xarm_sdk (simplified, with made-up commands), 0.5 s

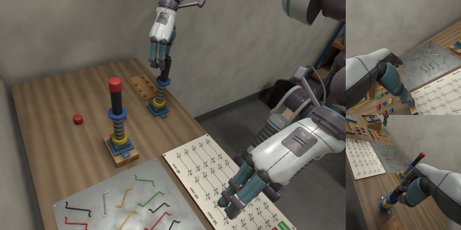R 488 -363 229, 0 1 -100, 82 57 0, 19, tips 22 37 154, 33 77 155, 9 77 154. L 584 143 255, 0 0 -100, -100 0 0, 119, tips 21 13 152, 30 -130 154, 6 -130 154. Base. Camera 875 215 644, -46 -56 -69, -83 55 11
right.set_servo_cartesian([487.8, -362.6, 229.1, 179.8, -0.3, 124.8])
right.set_gripper_position(138)
right.move_thumb(21.7, 37.5, 153.7)
right.move_index(33.3, 77.4, 154.6)
right.move_middle(8.8, 77.0, 154.4)
left.set_servo_cartesian([583.9, 143.4, 255.4, 180.0, 0.0, -90.0])
left.set_gripper_position(850)
left.move_thumb(21.3, 13.5, 151.9)
left.move_index(30.0, -129.6, 153.6)
left.move_middle(5.8, -130.1, 154.5)
base.move(0.0, 0.0, 0.0)

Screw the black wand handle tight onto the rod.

right.set_servo_cartesian([487.7, -362.8, 229.1, 180.2, 0.0, 139.7])
right.set_gripper_position(217)
right.move_thumb(21.5, 32.7, 152.9)
right.move_index(34.3, 83.5, 154.6)
right.move_middle(8.8, 83.0, 154.4)
left.set_servo_cartesian([584.0, 143.3, 255.7, 180.0, 0.0, -90.0])
base.move(0.0, -0.2, 0.0)
